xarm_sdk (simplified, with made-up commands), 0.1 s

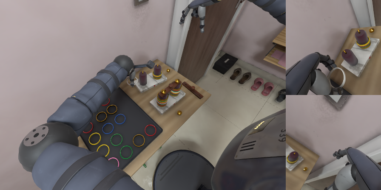R 540 -360 323, 0 0 -100, 100 0 0, 96, tips 15 -12 123, 24 105 124, 6 106 125, -10 40 66, -22 39 60. L 602 -20 140, 0 -2 -100, -82 58 -1, 53, tips 15 -10 124, 24 -78 125, 6 -78 125, -10 -42 59, -22 -41 54. Base. Camera 209 222 645, 45 -35 -82, -65 -76 -3
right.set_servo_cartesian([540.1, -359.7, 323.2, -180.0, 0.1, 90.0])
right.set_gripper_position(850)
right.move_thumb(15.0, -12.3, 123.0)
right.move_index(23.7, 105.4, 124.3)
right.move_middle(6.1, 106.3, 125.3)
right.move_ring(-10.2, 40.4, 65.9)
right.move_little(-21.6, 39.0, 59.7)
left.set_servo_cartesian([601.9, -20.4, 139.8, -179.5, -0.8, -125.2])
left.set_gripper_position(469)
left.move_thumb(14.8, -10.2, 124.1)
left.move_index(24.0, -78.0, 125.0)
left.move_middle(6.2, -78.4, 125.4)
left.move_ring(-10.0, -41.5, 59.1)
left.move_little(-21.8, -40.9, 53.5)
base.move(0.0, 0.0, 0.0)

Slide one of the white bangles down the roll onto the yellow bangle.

right.set_servo_cartesian([540.1, -360.2, 323.3, -180.1, 0.0, 90.0])
right.move_thumb(14.9, -12.0, 123.1)
right.move_index(23.8, 105.4, 124.3)
right.move_middle(5.4, 106.3, 125.3)
right.move_ring(-10.2, 40.4, 66.2)
right.move_little(-21.1, 39.2, 59.5)
left.set_servo_cartesian([603.5, -69.3, 156.6, -179.7, -1.3, -125.3])
left.set_gripper_position(337)
left.move_thumb(15.0, -16.3, 123.7)
left.move_index(23.7, -75.2, 124.7)
left.move_middle(6.2, -76.1, 125.4)
left.move_ring(-10.0, -41.6, 59.0)
left.move_little(-21.5, -41.0, 53.4)
base.move(-0.1, 0.0, 0.0)
